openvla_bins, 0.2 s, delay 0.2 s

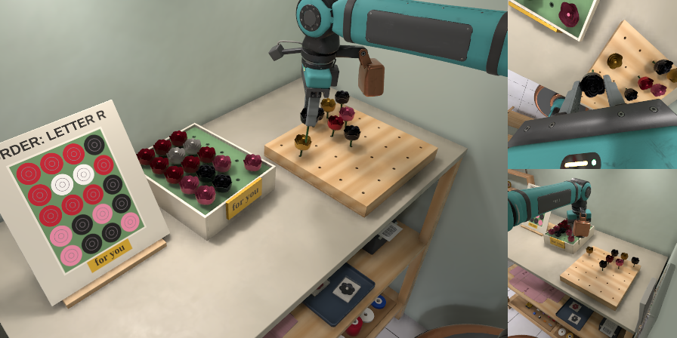R 122 -120 974, -4 78 63, 0 -63 78, 40. Camera 1515, 1 -78 -63

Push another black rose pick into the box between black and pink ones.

92 137 118 128 126 124 85
